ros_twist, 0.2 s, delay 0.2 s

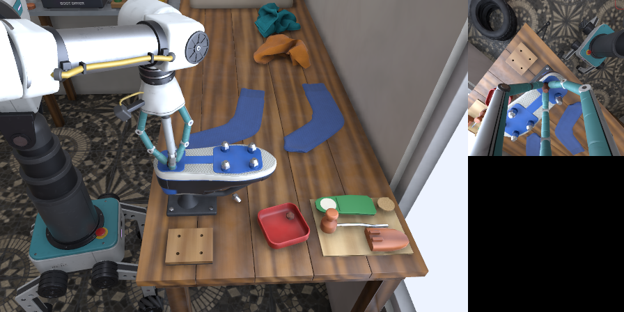R 373 -306 172, 0 0 -100, -9 100 0, 13, tips 0 -13 199, 11 6 199, -12 6 199. Base. Camera 386 -862 710, 16 70 -70, 98 -20 1

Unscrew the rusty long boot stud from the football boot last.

twist: {linear: {x: 0.000, y: 0.003, z: 0.000}, angular: {x: 0.01, y: 0.00, z: 2.05}}
gripper: {position: 0.000}
thumb: {thumb_x: 0.000, thumb_y: 0.000, thumb_z: 0.000}
index: {index_x: 0.000, index_y: 0.000, index_z: 0.000}
middle: {middle_x: 0.005, middle_y: 0.000, middle_z: -0.002}
cmd_vel: {linear: {x: 0.000, y: 0.000}, angular: {z: 0.00}}
